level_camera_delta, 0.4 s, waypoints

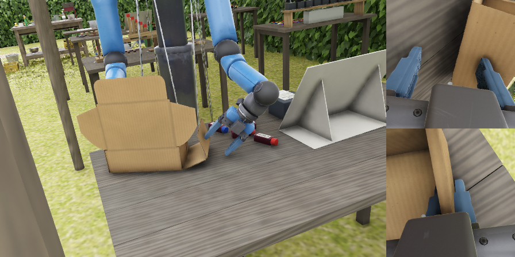R -319 511 1029, -4 91 -40, -100 0 10, 13. L 30 482 1001, -70 71 8, -71 -70 8, 76. Base. Camera 536, -4 39 92, 99 11 0

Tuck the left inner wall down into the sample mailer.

R499501499499500500491 L425486509500500501492 B500500500
